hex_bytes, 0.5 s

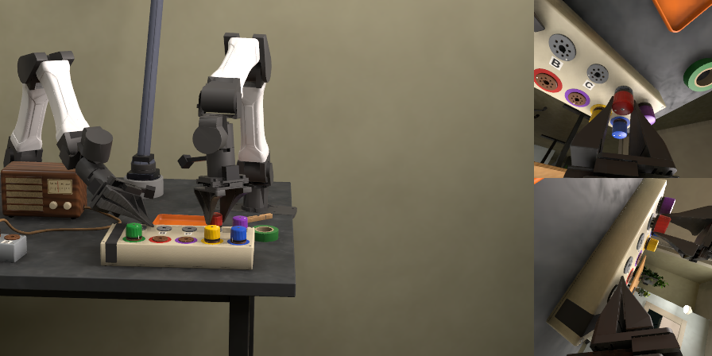R -231 559 1763, 63 41 -66, 57 -82 3, 0. L -94 540 1751, 8 99 -14, 86 0 50, 30. Camera 618, 1 25 97, 100 -2 0

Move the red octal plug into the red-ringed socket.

7FF7FF800800800800FFF7CF7D870A9066B27D0A8F
